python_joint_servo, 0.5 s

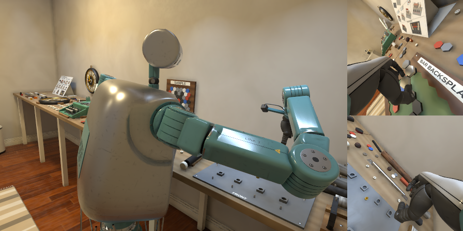R joints 84 50 -46 107 71 -83 19, 582 -222 189, 4 2 -100, 88 48 4, 23, tips 17 21 106, 16 73 107, 6 44 74. L joints 73 112 -74 122 62 -99 118, 260 611 75, -14 -1 -99, 30 -95 -4, 16, tips 17 -25 107, 18 -67 108, 6 -45 63. Torso joints 179. Base. Camera -131 -695 446, 43 87 -22, 90 -43 5
right.servo_j([1.471, 0.867, -0.806, 1.862, 1.233, -1.450, 0.333])
right.gripper.move(0.023)
right.move_thumb(0.017, 0.021, 0.106)
right.move_index(0.016, 0.073, 0.107)
right.move_middle(0.006, 0.044, 0.074)
left.servo_j([1.279, 1.956, -1.296, 2.124, 1.086, -1.720, 2.065])
left.gripper.move(0.016)
left.move_thumb(0.017, -0.025, 0.107)
left.move_index(0.018, -0.067, 0.108)
left.move_middle(0.006, -0.045, 0.063)
torso.move(0.179)
base.move(0.000, 0.000, 0.000)

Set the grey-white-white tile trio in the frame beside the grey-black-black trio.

right.servo_j([1.472, 0.866, -0.806, 1.865, 1.232, -1.452, 0.336])
right.move_thumb(0.017, 0.020, 0.107)
left.servo_j([1.279, 1.957, -1.297, 2.123, 1.087, -1.718, 2.064])
left.gripper.move(0.001)
left.move_thumb(0.018, -0.035, 0.102)
left.move_index(0.019, -0.056, 0.103)
base.move(0.038, -0.077, 0.024)
